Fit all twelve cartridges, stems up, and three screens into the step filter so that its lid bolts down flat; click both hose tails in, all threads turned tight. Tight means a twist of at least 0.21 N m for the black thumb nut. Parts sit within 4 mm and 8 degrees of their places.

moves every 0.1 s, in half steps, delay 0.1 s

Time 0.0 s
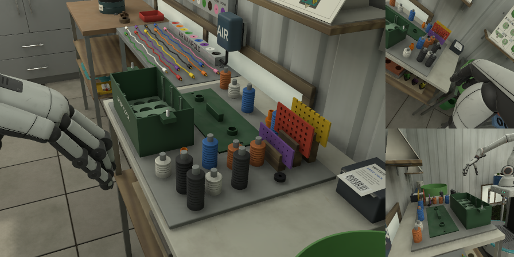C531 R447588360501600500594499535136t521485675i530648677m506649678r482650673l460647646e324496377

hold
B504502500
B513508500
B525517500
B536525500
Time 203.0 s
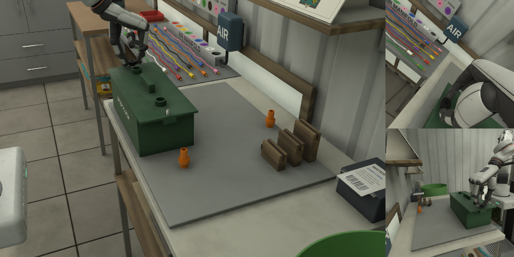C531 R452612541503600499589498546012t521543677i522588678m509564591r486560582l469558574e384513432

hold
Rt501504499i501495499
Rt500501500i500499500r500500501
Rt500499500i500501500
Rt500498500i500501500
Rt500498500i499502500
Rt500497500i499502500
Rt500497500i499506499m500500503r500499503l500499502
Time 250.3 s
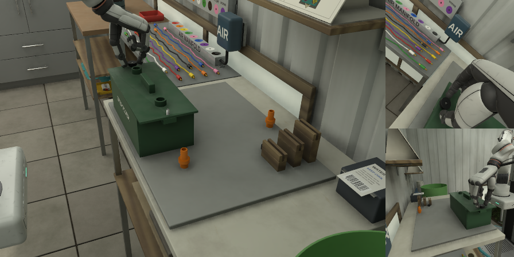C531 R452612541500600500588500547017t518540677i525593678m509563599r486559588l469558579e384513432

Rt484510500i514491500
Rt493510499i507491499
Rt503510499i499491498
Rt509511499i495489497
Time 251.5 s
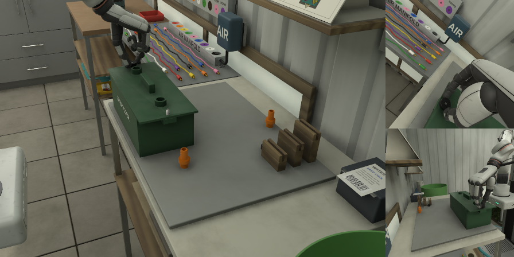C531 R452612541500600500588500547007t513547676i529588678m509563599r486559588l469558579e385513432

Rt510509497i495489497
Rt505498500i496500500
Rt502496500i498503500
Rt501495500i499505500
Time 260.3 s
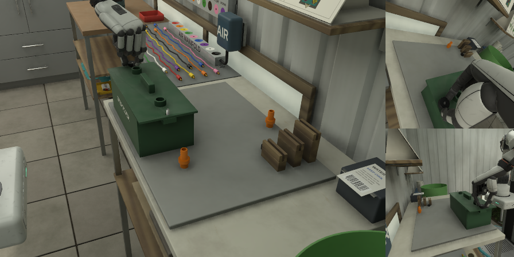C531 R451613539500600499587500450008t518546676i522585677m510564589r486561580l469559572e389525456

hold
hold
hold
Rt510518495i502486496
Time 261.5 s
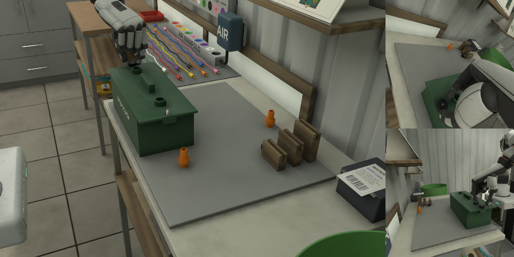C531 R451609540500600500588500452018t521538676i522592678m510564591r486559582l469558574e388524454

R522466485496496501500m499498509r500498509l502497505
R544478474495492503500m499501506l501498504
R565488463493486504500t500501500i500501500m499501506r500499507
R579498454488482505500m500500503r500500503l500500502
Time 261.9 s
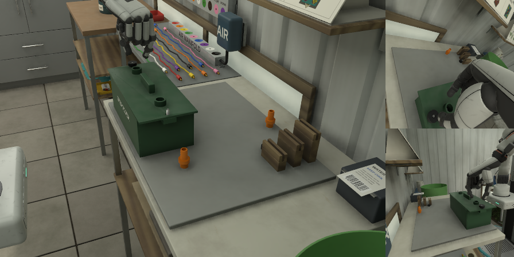C531 R458603536499600497590500456025t522534676i521598678m509562601r486557591l470555581e390523452

R589502448487480503500m500500503l500500502
R591504448487480503500m500501502l500501502
R592506447485478502500
R590510446485476502500
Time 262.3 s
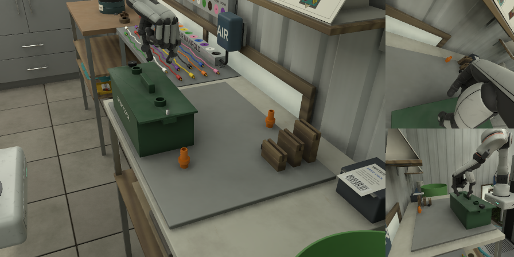C531 R478604524496599486596500471024t522535676i521599678m509562604r486557593l469555584e396522449

R588514446484474500500m500500501
R588518444482474500500
R584524445484474500500
R582530442484474498500
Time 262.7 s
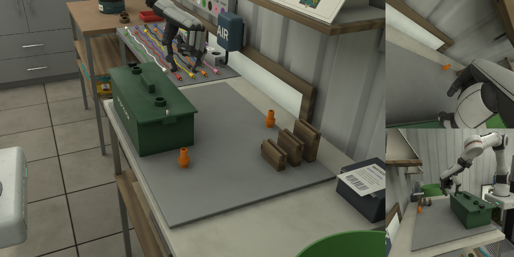C531 R497607512498596473599499489024t522535676i521599678m509562605r486557593l469555584e403524447

R579534439483474496500
R577536441483472496500
R572538442484474496500
R573544438485474494500
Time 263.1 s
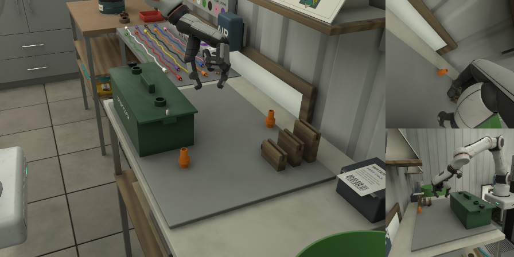C531 R515615499505592460600499510024t522535676i521599678m509562605r486557593l469555584e409525445

R573546440485476492500
R571544439487476493500
R571544439487478493500
R571542437489480493500
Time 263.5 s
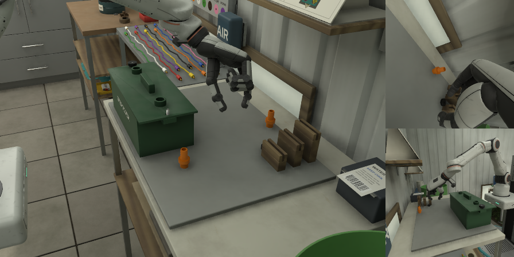C531 R532625485515586452596498527024t522535676i521599678m509562605r486557593l469555584e416528442

R571542439489482493500
R568546443491484494500
R559544455495490495500
R544536466499494496500
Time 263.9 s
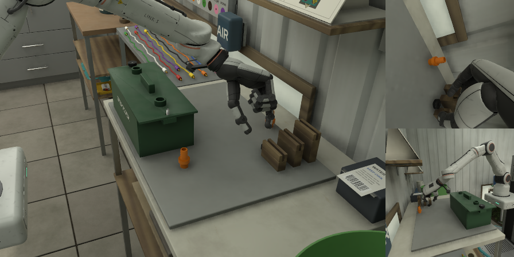C531 R547634472524582447592498538024t522535676i521599678m509562605r486557593l469555584e424532440

R528526478
R511512490
hold
R498498500
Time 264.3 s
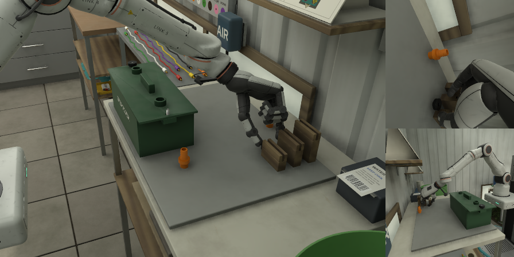C531 R553639468526581448592497540024t522535676i521599678m509562605r486557593l469555584e428535439

R498498500500500500500
hold
hold
R500498498
hold
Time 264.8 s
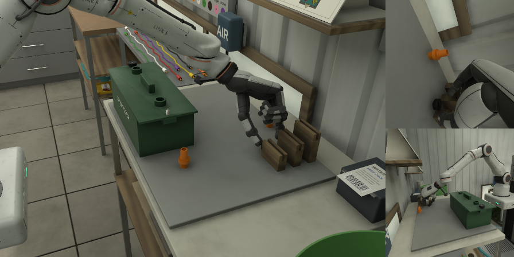C531 R552639469526581447592497540024t522535676i521599678m509562605r486557593l469555584e428535439

R497504497
R495516497
R495522497500498500500
R497524497
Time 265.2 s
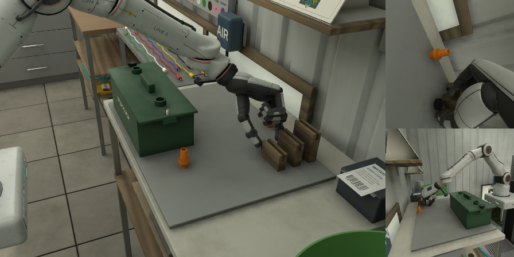C531 R552640468526581448592497540024t522535676i521599678m509562605r486557593l469555584e429536439

R499518498
hold
hold
hold
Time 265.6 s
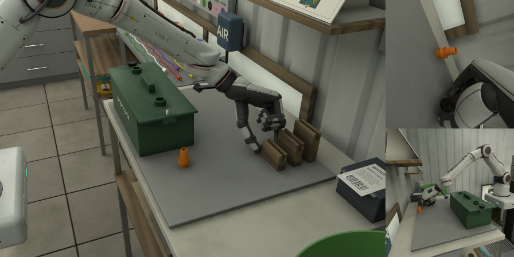C531 R552644468526581448591497541024t521535676i521599678m509562605r486557593l469555584e430537440

hold
Rt500504500i500497500
hold
Rt500504500i500497500
Rt500503500i500497500
Rt500503500i500497500
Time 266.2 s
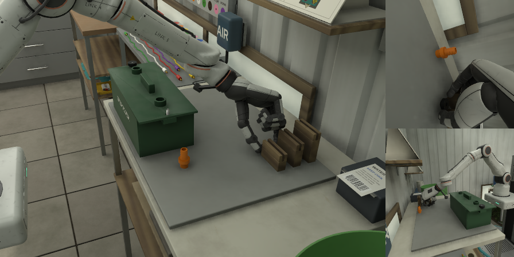C531 R552644468526581448591497541019t522539676i522596678m509562605r486557593l469555584e430537440

Rt500503500i500497500
Rt500503500i500497500
Rt500503500i500496500
Rt500503500
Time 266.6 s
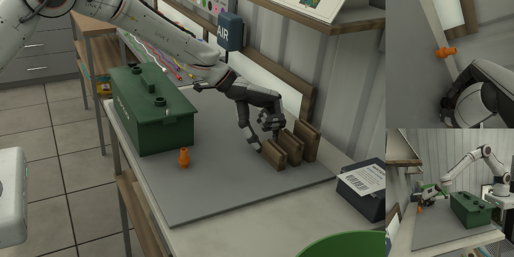C531 R552644468526581448591497541014t522543676i522593678m509562605r486557593l469555584e430537440

Rt500503500i500496500
Rt500502499i500498499
Rt500505498i500494498m500500497r500500497l501501498
Rt501509497i501492497m500499495r500500496l501501496
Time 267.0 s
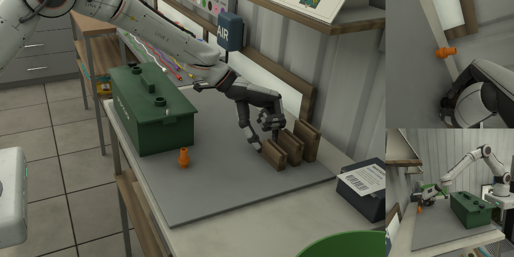C531 R552644468526581448591497541012t522544676i522591678m509562605r486557593l469556584e430537440

Ri501493498m500500495r500500496
Rm500500495r500500496l501501496
Rm500500496r500500496l501501497
Rm500500496r500501496l501501497
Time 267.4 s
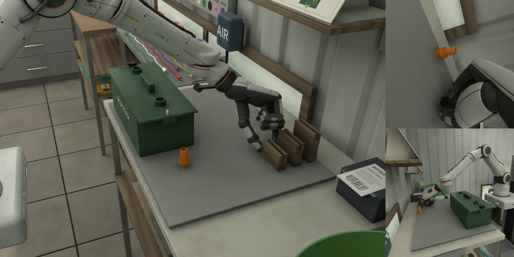C531 R552644468526581448591497541010t522545676i522590677m509562598r486557588l470557579e430537440

Rm500500496r500501496l500501497
Rm500500496r499501496l500501497
Rm500500496r499501496l500501497
R499492498m500501496l500501497
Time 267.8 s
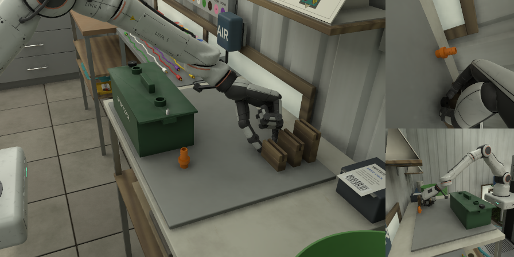C531 R552644468526581448591497541010t522545676i522591677m509562593r486558583l470559575e430537440

R496480499
R489464503m500502498r500502498
R472454514
R453448521
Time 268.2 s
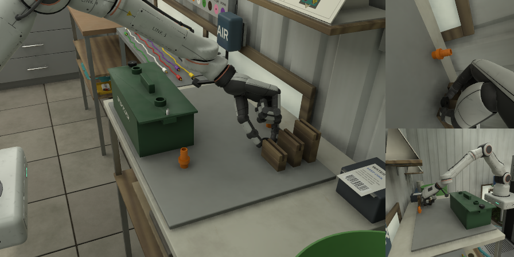C531 R550639469526581448591497541011t522545676i522591677m509564590r486560580l469559573e428535439

R435446523500498500500
R422440514
R419432494500498502500
R422432474500498502500
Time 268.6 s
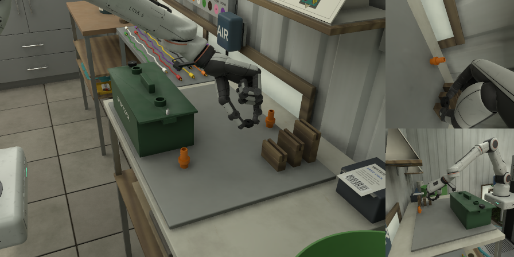C531 R536627473528581448591496542011t522545676i522591677m509564589r486560580l469559572e417526437

R419434468500498502500
R415436469500498502500
R410440473499498504500
R405448476499498504500
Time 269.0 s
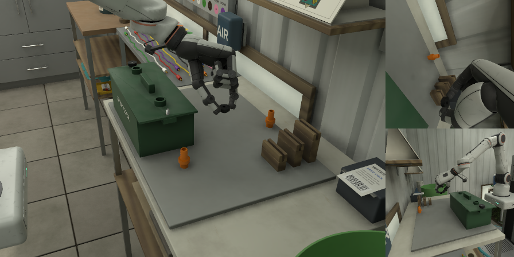C531 R518613467530581450589495545011t522545676i522591677m509564589r486560580l469559572e400515426

R401458477
R400470479500500502500
R403486484499500504500
R417498487499500504500
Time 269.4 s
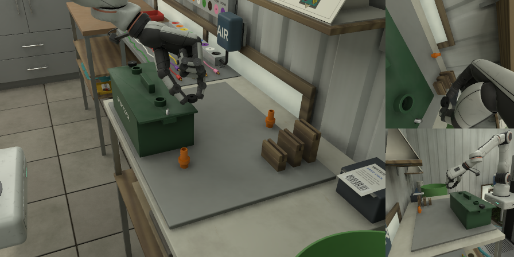C531 R497605464531581451588495547011t522545676i522591677m509564589r486560580l469559572e382509414

R438508493
R462512495
R484508496
R497502497
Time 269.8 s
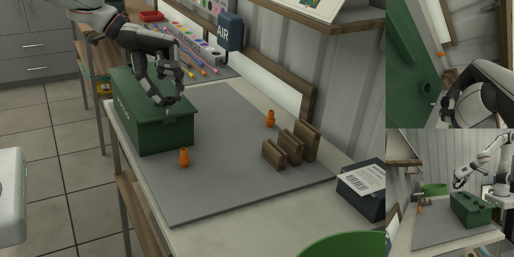C531 R485606463531581450588496547011t522545676i522591677m509564589r486560580l469559572e374508408

hold
hold
R499502498
R499504498
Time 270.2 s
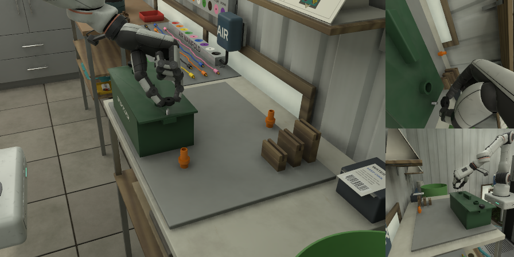C531 R485607463530581450588496547011t522545676i522591677m509564589r486560580l469559572e374508408

R497508497
R497510497
R496510499
R498508500
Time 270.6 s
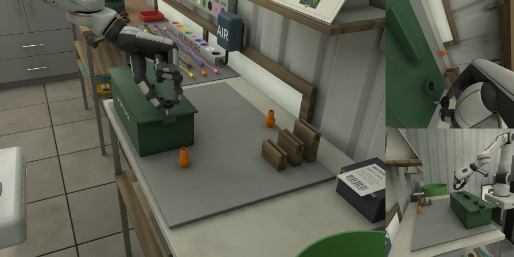C531 R485609462530581450588497547011t522545676i522591677m509564589r486560580l469559572e374508408

R500508498
R500508498
R499508498
R499510498
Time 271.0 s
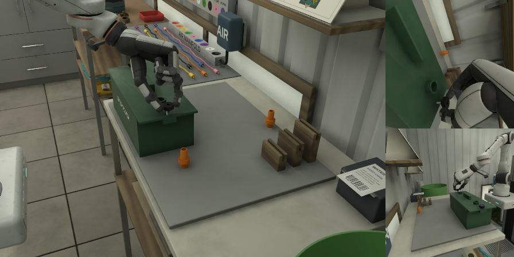C531 R485610462529581450588496547011t521545676i522591677m509564589r486560580l469559572e375508409

R500510498
R500508498
R500506498
hold
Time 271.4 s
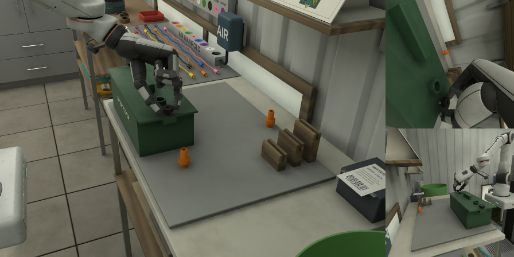C531 R484612462530581450588496546012t521544676i522590677m509564589r486560580l469559572e376508409

R500498498
hold
R500500498
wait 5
Rt501506499i500495499
Rt500502500i500498500
Rt500499500i500501500
Rt500499500i500501500
Rt500498500i500502500
hold
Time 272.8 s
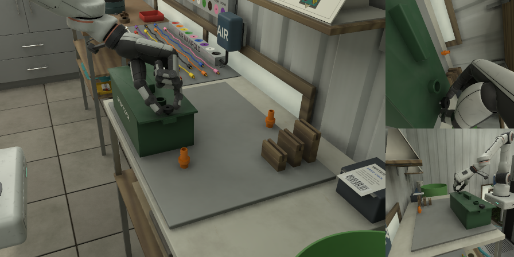C531 R485612462529581450588497547014t521543676i522592677m509564589r486560580l469559572e376508409

hold
Rt500498500i500499500m500499502r500499502l500499502
Rt500497500i500501500m500499508r500496504l500499504
R501498496505500503500t501497500i500502500m500498510r500498508l500498504
R501498496511500507500t501497500m500499505r500499506l501498508
R502498492519500513500m499500503r500500504l501498506
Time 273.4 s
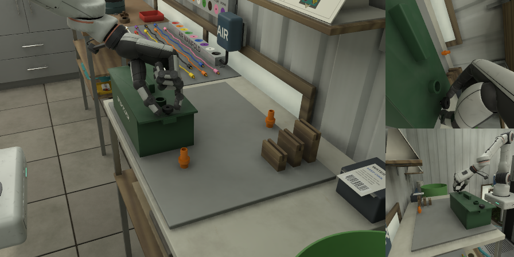C531 R485612462529582451588497547018t521539676i522594677m509562597r486557584l469558576e375508409

R502498492527498517500m499500503r500500503l500500504
R504496491531498518500r500500503l500500503
R504496491531500518500m500500503r500500503
R504496491531500518500t500500501m500500503r500500503
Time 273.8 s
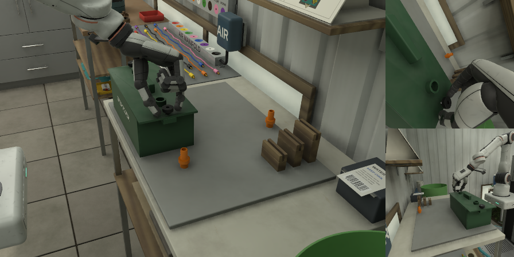C531 R485613462519592466588499547020t522537676i522595678m509562600r486557590l469556583e372508406

R502500492527500515500m500500503r500500503l501499501
R504500493527500515500m500500503
R502502492527500515500i499500501
R504502493523502514500t501500500m500501502
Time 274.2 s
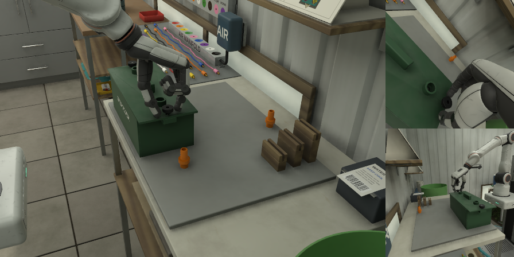C531 R485613462508599487588500547020t520538677i522596678m509561604r486557594l470555585e370508405

R501502494518502511500
R500502498511500507500
Ri500501500
hold
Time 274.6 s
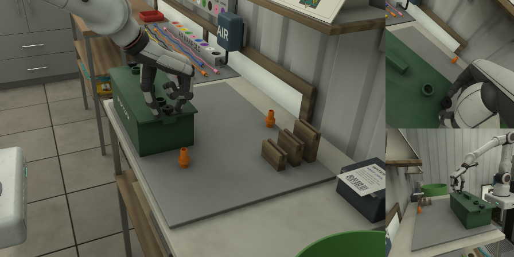C531 R486613461500600500588500547020t521538677i521595678m509562605r486557594l470555585e370508406

hold
hold
R498500500
R498498500
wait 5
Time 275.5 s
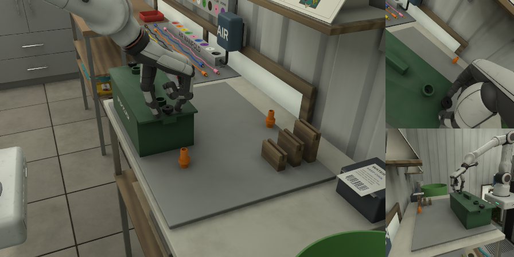C531 R485612461500600500588500547020t521538677i522596678m509562606r486557594l470555585e370508406

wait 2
Rt500506500i500494500
hold
Rt500506500i500494500
Rt500505500i500494500
Rt500502499i500496499
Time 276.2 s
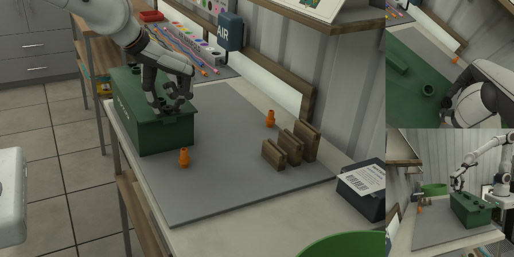C531 R485612461500600500588500547012t521543677i522591679m509562606r486557594l470555585e370508406

Rt501506498i501493498m500500497r500500497l500501498
Rt501510497i502490497m500499495r500500496l501500496
Rm500500495r500500496l501501496
Rt500511498i501489497m500500495r500500496l501501496
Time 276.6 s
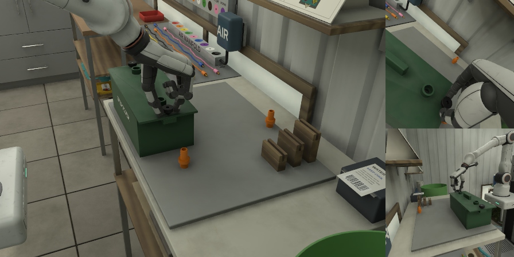C531 R486613461500600500588500547011t521544676i522590678m509562602r486557591l470556582e370508406

Rm500500496r500500496l501501496
Rm500500496r500501496
Rt501510497m500500496r500501496l500501497
Rm500500496r499501496l500501497
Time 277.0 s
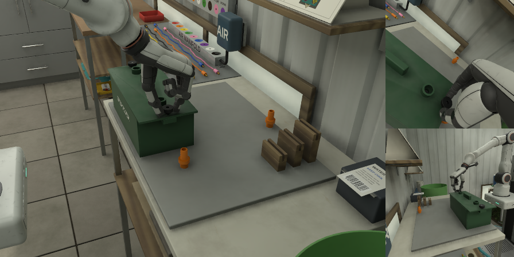C531 R485612461500600500588500547010t521544677i522590678m509562597r486557586l471557577e370508406

Rm500500496r499501496l500501497
Rm500500496l500501497
Rm500501496r500502498l500501498
hold
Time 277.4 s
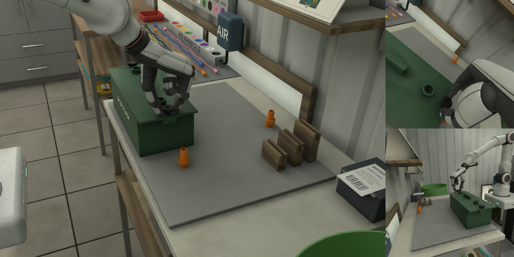C531 R485613461500600500588500547011t521544676i522589678m509563591r486558581l469559573e370508406

Rm500501498r500502498
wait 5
Rt501505499i501495499m500500502r500499501l500500501
Rt500496500i500504500m500500503r500499503l500499502
Rt498495500i502505500m500499504r500499504l501499503
Rt491498500i508502500m500499504l501499503
